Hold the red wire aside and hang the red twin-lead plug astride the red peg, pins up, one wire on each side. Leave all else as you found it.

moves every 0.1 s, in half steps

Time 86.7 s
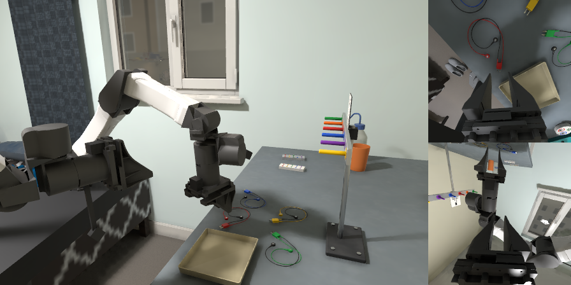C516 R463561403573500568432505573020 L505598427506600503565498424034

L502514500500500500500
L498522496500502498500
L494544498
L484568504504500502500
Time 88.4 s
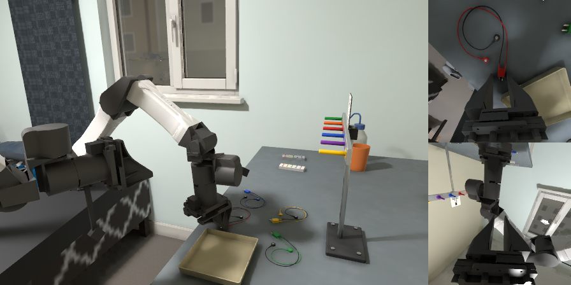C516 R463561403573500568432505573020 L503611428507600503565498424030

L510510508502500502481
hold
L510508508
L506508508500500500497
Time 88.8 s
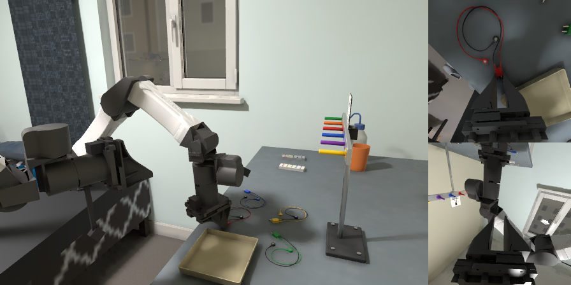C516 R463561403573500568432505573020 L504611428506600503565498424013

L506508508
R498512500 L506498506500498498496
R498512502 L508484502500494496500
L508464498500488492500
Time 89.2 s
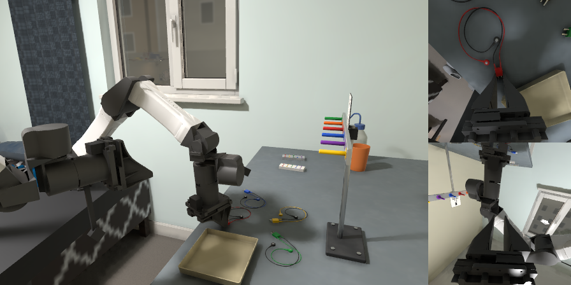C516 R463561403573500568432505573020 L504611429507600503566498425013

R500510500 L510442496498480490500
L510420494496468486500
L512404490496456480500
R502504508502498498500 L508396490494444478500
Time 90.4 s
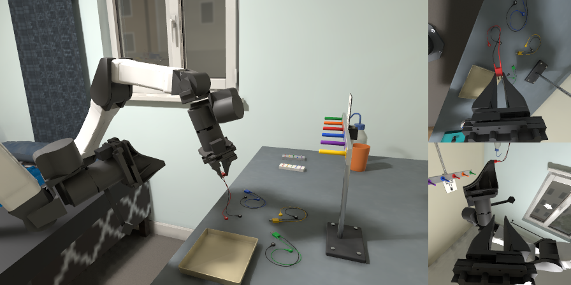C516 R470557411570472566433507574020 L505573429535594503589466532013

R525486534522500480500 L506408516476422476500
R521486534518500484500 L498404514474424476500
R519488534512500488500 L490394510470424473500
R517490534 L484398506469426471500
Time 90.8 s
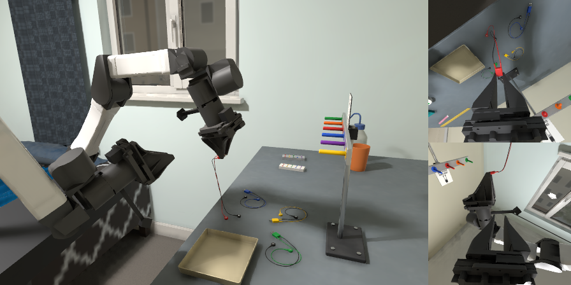C516 R473555416567460563433506574020 L505561430543590505563466570013

R513488530 L480408504467426471500
R513490528 L476422502466430473500
R515498528500502500500 L472434498466432475500
R515504528 L470446497468442481500
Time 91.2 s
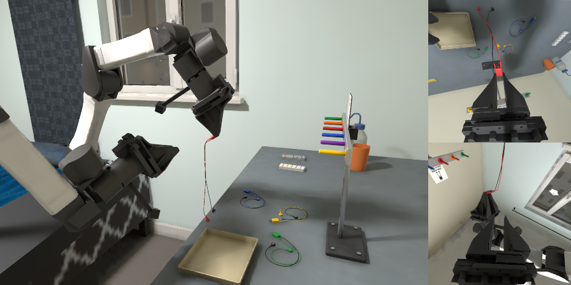C516 R476552421565455562433505574020 L501545430557582506514483598013

R514506524 L474452496472452484500
R510508518 L480460496478464486500
R508510514 L484470498486474490500
L490480500492486494500
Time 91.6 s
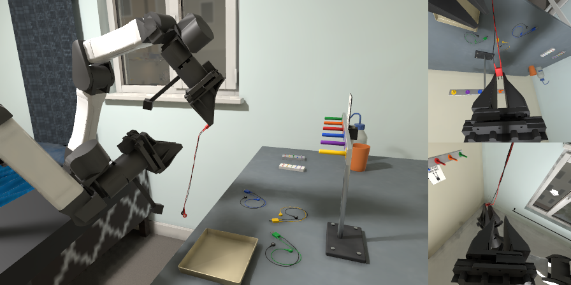C516 R478551424565455561433505574020 L498539430562578508489499599013

hold
R504512504
hold
hold
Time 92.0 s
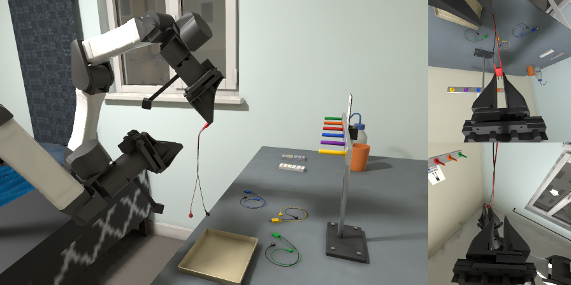C516 R478551425565456562433505574020 L497538430562578508487501599013

hold
hold
hold
hold
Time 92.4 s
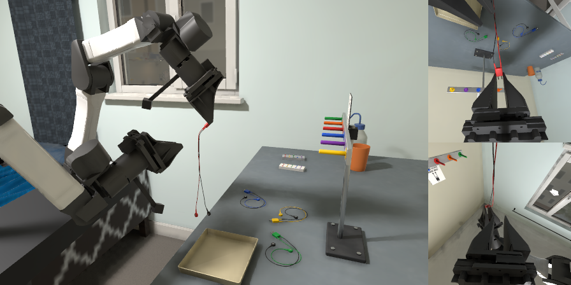C516 R478551425565456562433505574020 L497538430562578508487501599013

hold
hold
hold
hold
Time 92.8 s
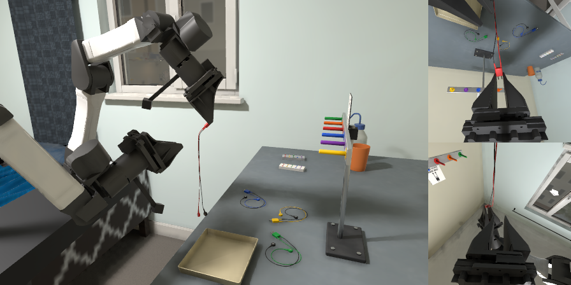C516 R478551425565455562433505574020 L497538430562578508487501599013

hold
hold
hold
hold
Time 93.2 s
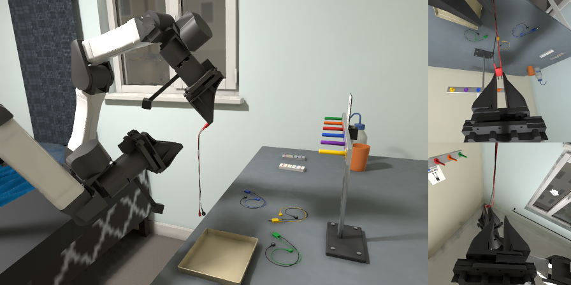C516 R478551425565455562433505574020 L497538430562578508487501599013

hold
hold
R514508504
R526506504
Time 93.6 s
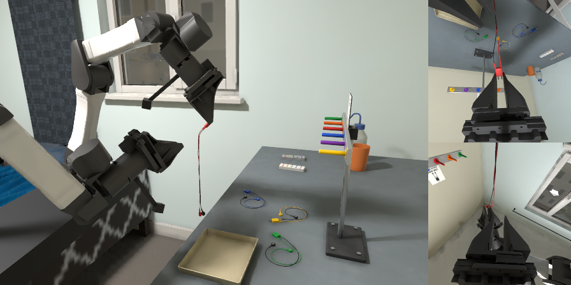C516 R478551425565456562433505574020 L497538430562578508487501599013

R536500509498500502500
R544498509
R542498505
R532500505
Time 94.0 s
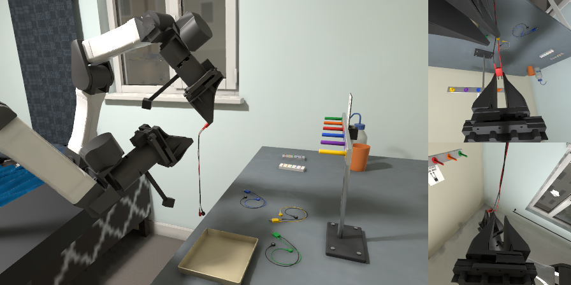C516 R484548427565456561434506575020 L497538430562578508487501599013

R520506502500498504500
R510510504
hold
hold
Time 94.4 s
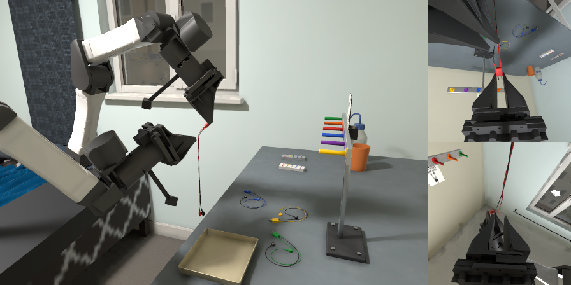C516 R486547427565456561434505575020 L497538430562578508487501599013

R506514502498500502492
hold
hold
hold
R508514506
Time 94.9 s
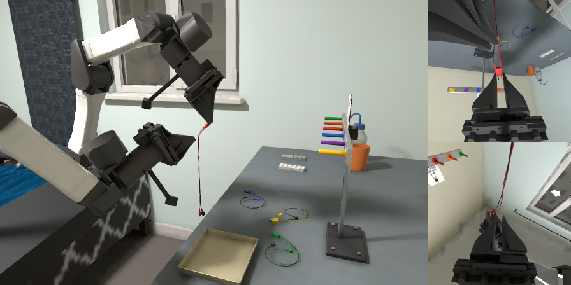C516 R486547427565456561434505575012 L497538430562578508487501599013

R512514512 L496492500
R520514518 L498490500
R530514527 L498490500500500496500
R531514531494500506500 L498486500500502494500
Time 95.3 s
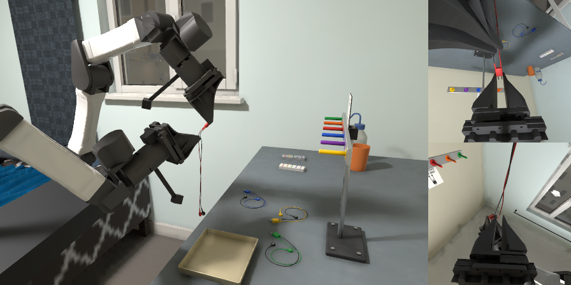C516 R490548430565456561434505575012 L497538429563578507487501599013

R527510528490500510500 L498476500500504492500
R516514520484500516500 L494464500500506488500
R504524514474498526500 L492448498500508484500
R498530508467500531500 L492434496500508478500
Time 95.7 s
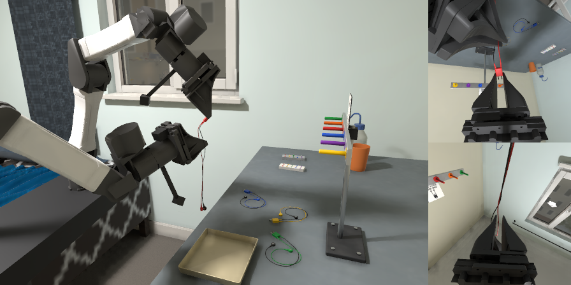C516 R494554433571474566433505574012 L496533429566575506490501600013

R494510504471500529500 L496426498500508476500
R494498502478502522500 L498418498498510472500
R496500500486502514500 L498414498499510470500
R496514500490502508500 L494414498499510470500
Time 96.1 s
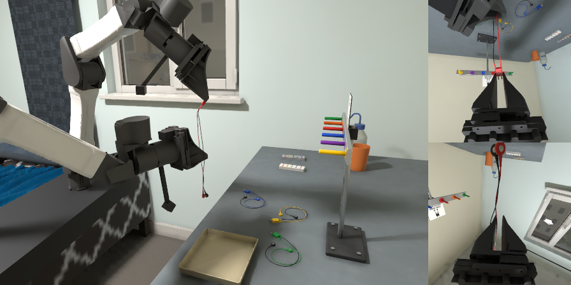C516 R493563433574497568432505574012 L495522429576565502496502600013

R496524500494502504500 L492418498500508472500
R494532496500502498500 L492422498500508474500
R492546492506502492500 L494424498500508474500
R490556488508502492500 L494430500500508478500
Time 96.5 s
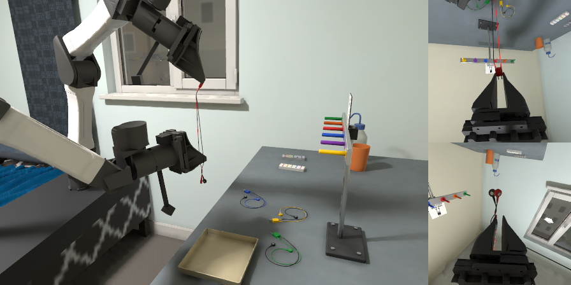C516 R492563432574490567433505574012 L494512428583556498501502600013

R492560490508500494500 L494440500498506480500
R492560492504500500500 L496450500
L496460500498502486500
L498462500
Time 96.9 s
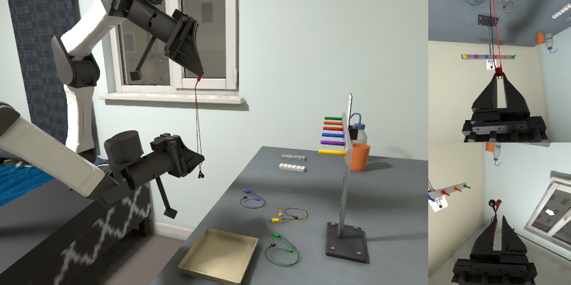C516 R491562432572480566433505574012 L493509429584554497503501600013

hold
hold
hold
hold
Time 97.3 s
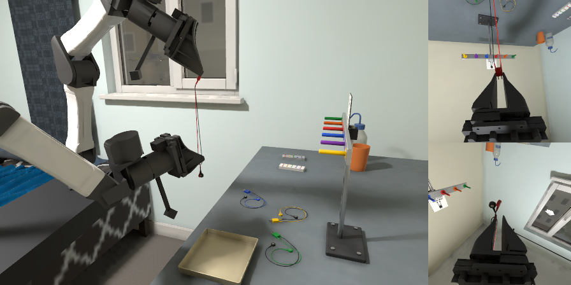C516 R491562432572480566433505574012 L493508429584554497503501600013

hold
hold
hold
hold
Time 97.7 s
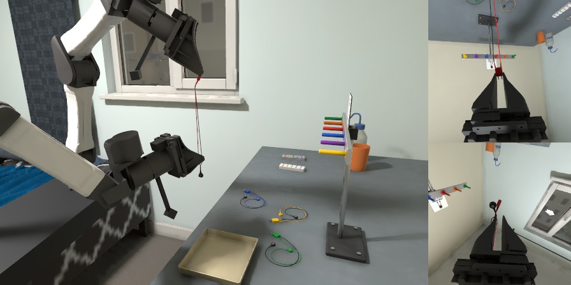C516 R491562432572480566433505574012 L493508429584554497503501600013

hold
hold
hold
hold
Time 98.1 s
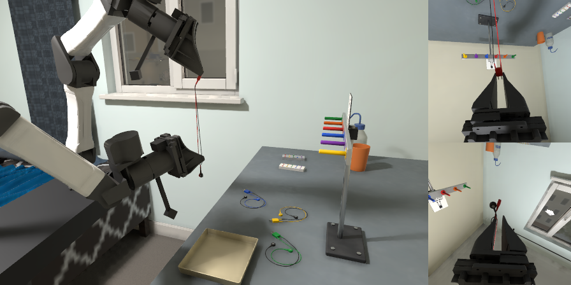C516 R491562432572480566433505574012 L493508429584554497503501600013

hold
hold
hold
hold
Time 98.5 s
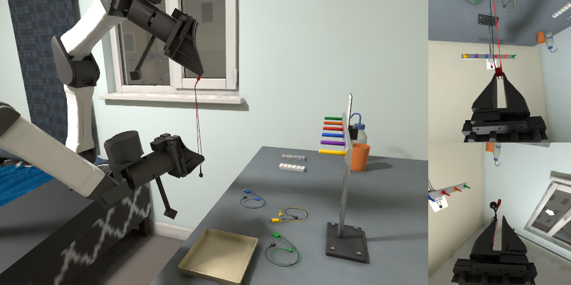C516 R491562432572480566433505574012 L493508429584554497503501600013

hold
hold
hold
hold
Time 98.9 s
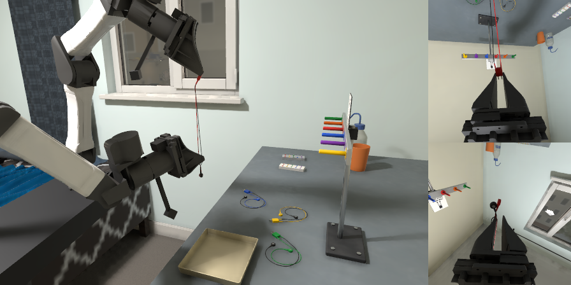C516 R491562432572481566433505574012 L493508429584554497503501600013

hold
hold
hold
hold
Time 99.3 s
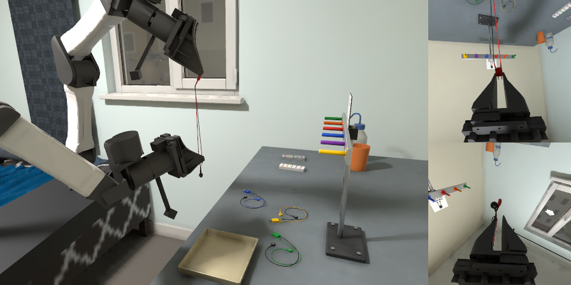C516 R491562432572481566433505574012 L493508429584554497503501600013

hold
hold
hold
hold
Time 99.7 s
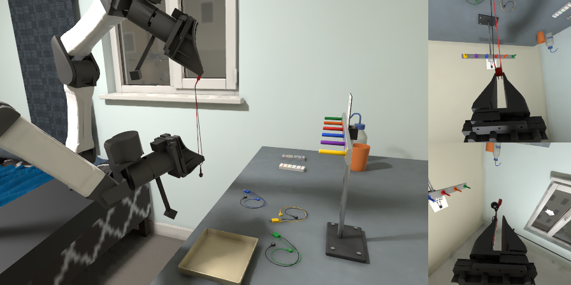C516 R491562432572481566433505574012 L493508429584554497503501600013

hold
hold
hold
hold
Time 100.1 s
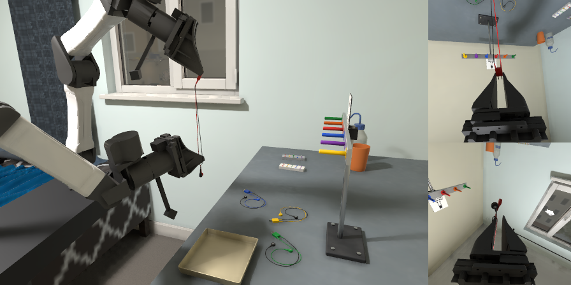C516 R491562432572481566433505574012 L493508429584554497503501600013

hold
hold
hold
hold
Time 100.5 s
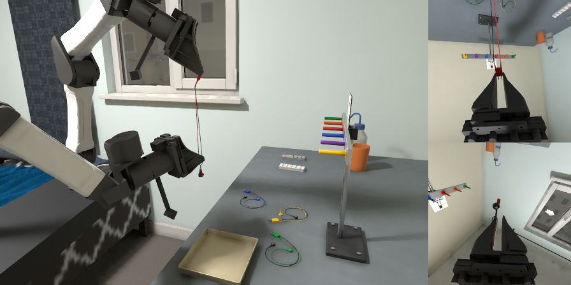C516 R491562432572481566433505574012 L493508429584554497503501600013

hold
hold
hold
hold
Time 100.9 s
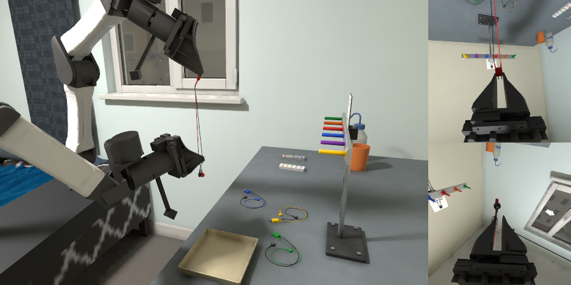C516 R491562432572481566433505574012 L493508429584554497503501600013

hold
hold
hold
hold
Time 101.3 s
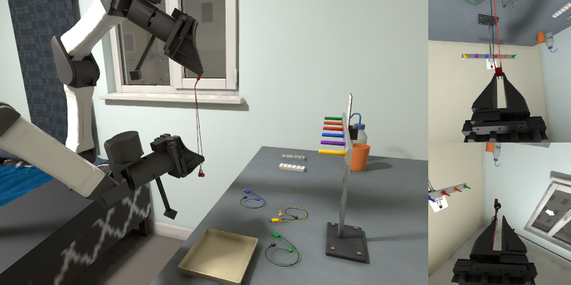C516 R491563432572481566433505574012 L493508429584554497503501600013

hold
hold
hold
hold
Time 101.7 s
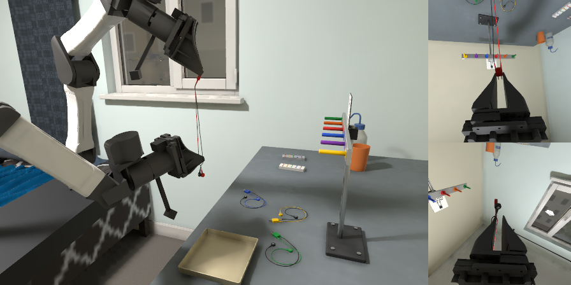C516 R491563432572481566433505574012 L493508429584554497503501600013

hold
hold
hold
hold
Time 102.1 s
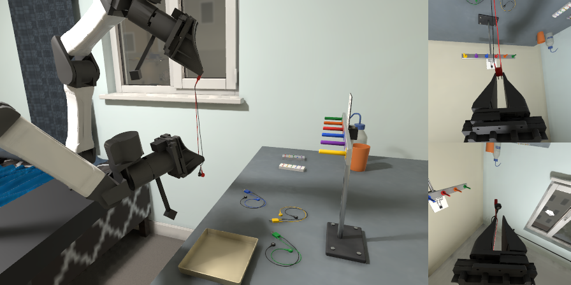C516 R491563432572481566433505574012 L493508429584554497503501600013

hold
hold
hold
hold
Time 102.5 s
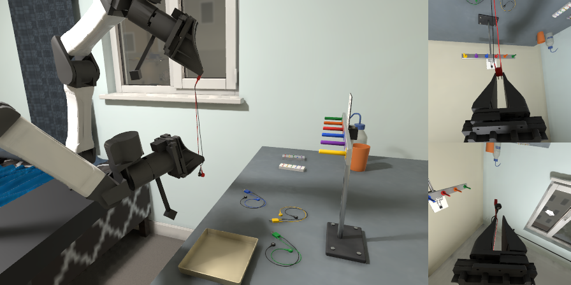C516 R491563432572481566433505574012 L493508429584554497504501600013

hold
hold
hold
hold
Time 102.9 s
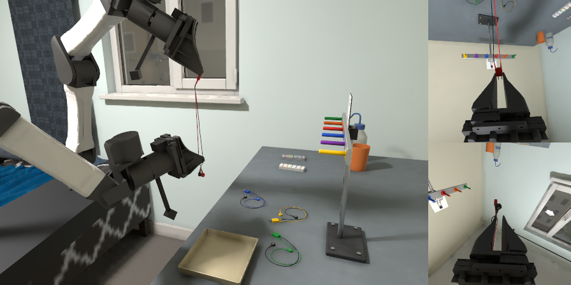C516 R491563432572481566433505574012 L493508429584554497504501600013

hold
hold
hold
hold
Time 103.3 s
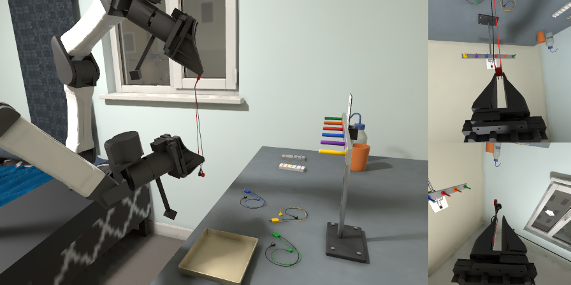C516 R491563432572481566433505574012 L493508429584553497504501600013

hold
hold
hold
hold
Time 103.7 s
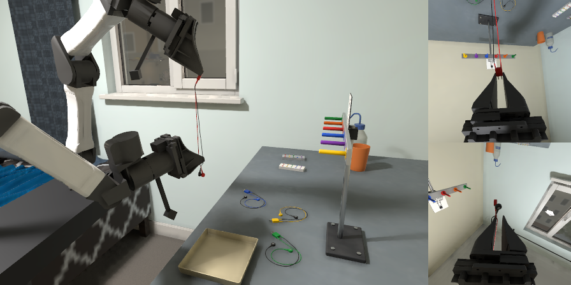C516 R491563432572481566433505574012 L493508429584553497504501600013

R498562496492500512497
hold
R498562498492500512497
hold
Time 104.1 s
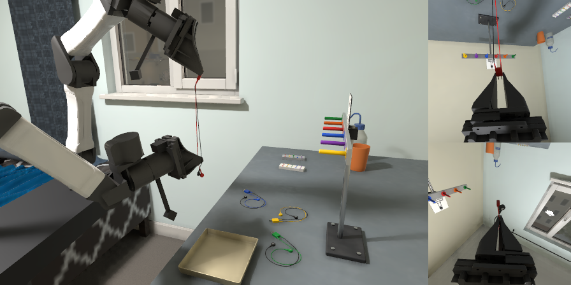C516 R491563432573481566433505574001 L493508429584553497504501600013

R500550496494500510497 L502474500
R500532496496500508500 L508486502498502490500
R504522496496502506500 L518496502
R510518492496504506500 L530506503498506490500
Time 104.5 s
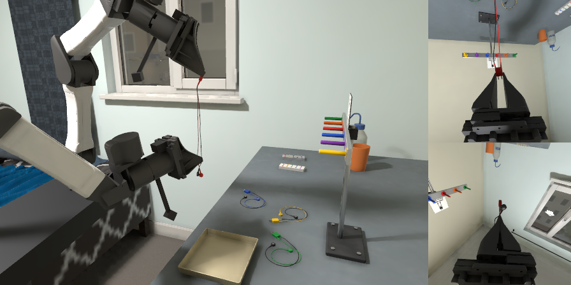C516 R491564431573482566433505574000 L495509428586551495505501600013

R520510486498506504500 L544512505496506488500
R530500483498508500500 L556518505496508484500
R540490479500510498500 L568524499496510482500
R548492473500512498500 L582538495496514480500
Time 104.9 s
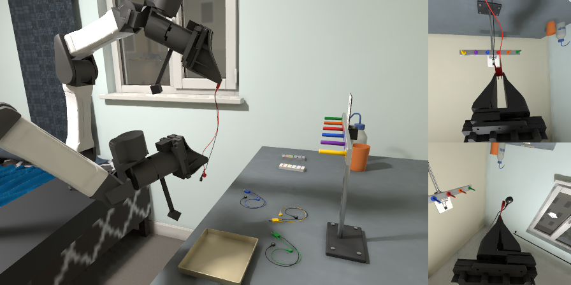C516 R496562429575482563436505577000 L505514428589544490510503599013

R557500467498516500500 L594548494494516478500
R565508459498518504500 L604560494494516478500
R571514455496520504500 L610568494496516478500
R573516449496520504500 L608570494496516478500
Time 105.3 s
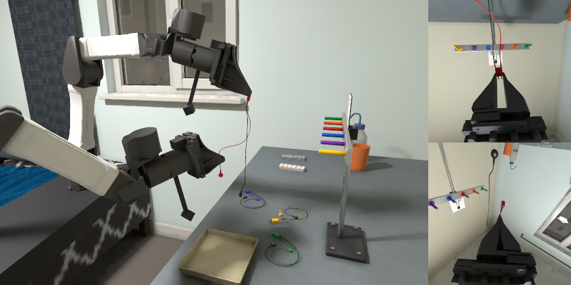C516 R506560423581482556444505582000 L521520426593530481519504598013

R575516449496522504500 L606566494496516478500
R575512449498522504500 L604556494496514476500
R573510453498520502500 L600546494496514476500
R565510455498518502500 L588538496496514478500
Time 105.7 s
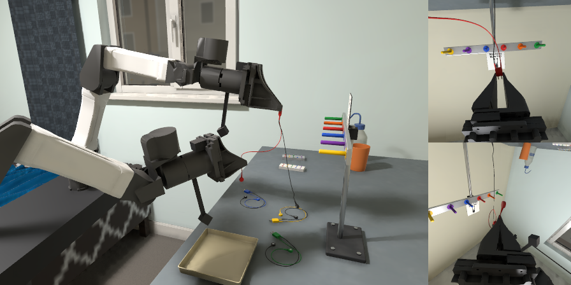C516 R520560414588483545455504589000 L542530424594514470530503595013

R555512461496516502500 L578526497496512480500
R545514467496514502500 L566516497496510482500
R536516473498512502500 L552510497496508484500
R526516478 L538504499498506486500
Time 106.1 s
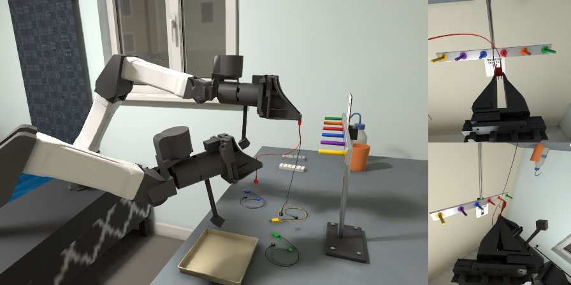C516 R527560409591483538462504592000 L552535423593505464535503593013

R518518482498506502500 L528502500
L518500502500502492500
L512500502
hold
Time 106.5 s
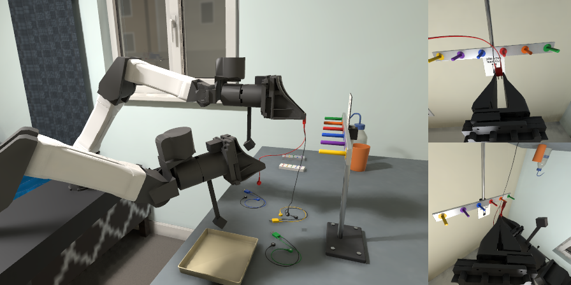C516 R528560408591483537463504593000 L554534422593501464536502593013

R508516492
hold
hold
hold
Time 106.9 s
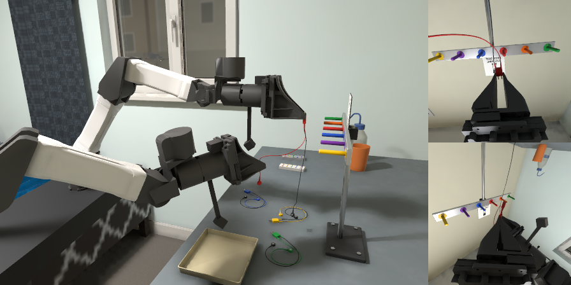C516 R528560408591483537463504593000 L554534422593501464536502593013

hold
hold
hold
hold
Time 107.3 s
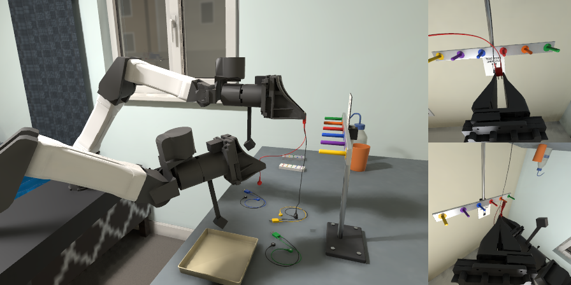C516 R528560408591483537463504593000 L554534422593501464536502593013

hold
hold
hold
hold
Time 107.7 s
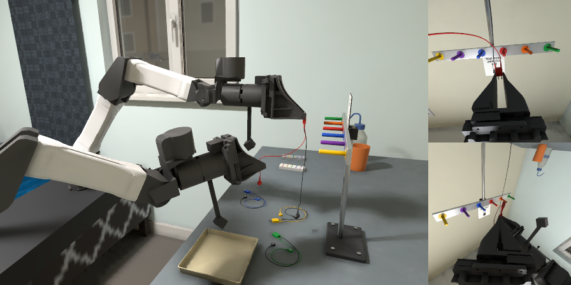C516 R528560408591483537463504593000 L554534422593501464536502593013

hold
hold
hold
hold
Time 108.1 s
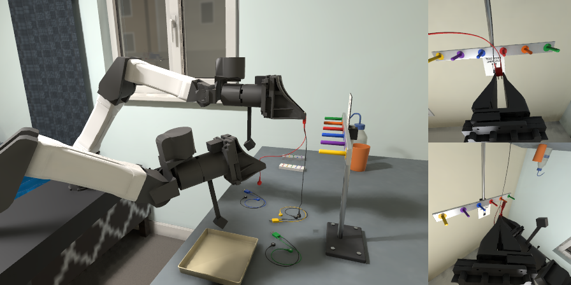C516 R528560408591483537463504593000 L554534422593501464536502593013

hold
hold
hold
hold
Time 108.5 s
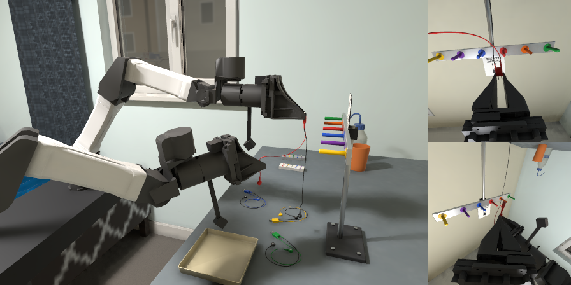C516 R528560408591483537463504593000 L554534422593501464536502593013

hold
hold
hold
hold
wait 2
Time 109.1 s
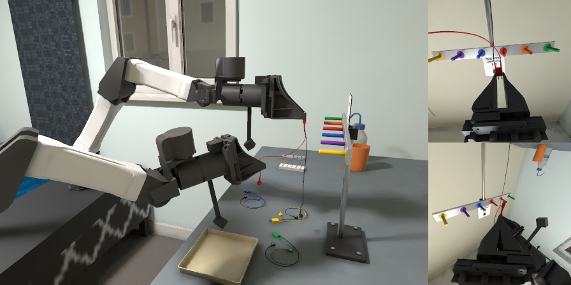C516 R528560408591483537463504593000 L554534422593501464536502593013

hold
hold
hold
hold
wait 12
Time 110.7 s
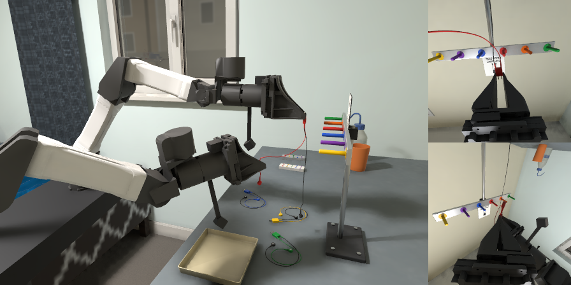C516 R528560408591483537463504593000 L554534423593501464536502593013

hold
hold
hold
hold
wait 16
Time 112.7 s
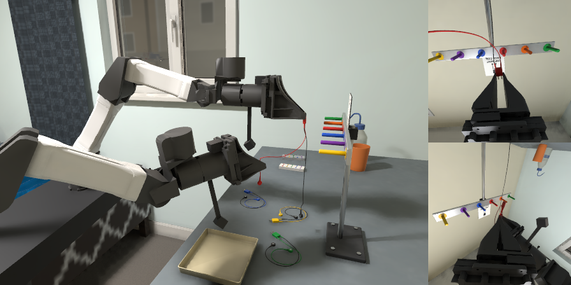C516 R529560408591483537463504593000 L554534423593501464536502593013

hold
hold
hold
hold
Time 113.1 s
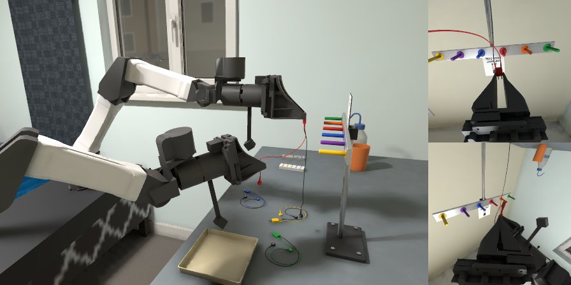C516 R529560408591483537463504593000 L554534423593501464536502593013

hold
hold
hold
R510514492498500502500 L514510504
